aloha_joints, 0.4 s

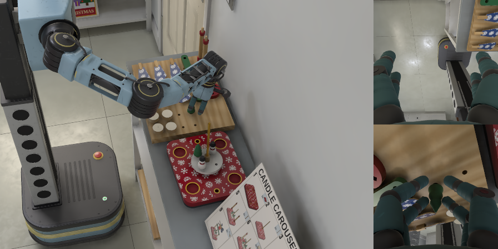R joints 71 41 -85 78 88 -85 155, 500 -209 68, -18 10 -98, -48 -88 0, 20, tips 19 -18 131, 19 19 131, -19 18 131, -19 -19 131. L joints 110 65 -89 117 -74 104 -37, 402 255 320, 0 0 -100, 0 -100 0, 112, tips 19 66 131, 19 -66 131, -19 -66 131, -19 66 131. Torso joints 726. Base. Camera 125 -1450 1475, 17 63 -76, 97 -22 4
[1.917, 1.141, -1.545, 2.035, -1.285, 1.807, -0.640, 1.00, 0.019, 0.066, 0.131, 0.019, -0.066, 0.131, -0.019, -0.066, 0.131, -0.019, 0.066, 0.131, 1.243, 0.711, -1.483, 1.366, 1.543, -1.476, 2.710, 0.18, 0.019, -0.018, 0.131, 0.019, 0.019, 0.131, -0.019, 0.018, 0.131, -0.019, -0.019, 0.131, 0.726, 0.000, 0.000, 0.000]

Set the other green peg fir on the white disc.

[1.917, 1.141, -1.545, 2.035, -1.285, 1.807, -0.640, 1.00, 0.019, 0.066, 0.131, 0.019, -0.066, 0.131, -0.019, -0.066, 0.131, -0.019, 0.066, 0.131, 1.242, 0.711, -1.483, 1.363, 1.543, -1.475, 2.708, 0.06, 0.019, -0.009, 0.131, 0.019, 0.013, 0.131, -0.019, 0.017, 0.131, -0.019, -0.018, 0.131, 0.726, 0.000, 0.000, 0.000]
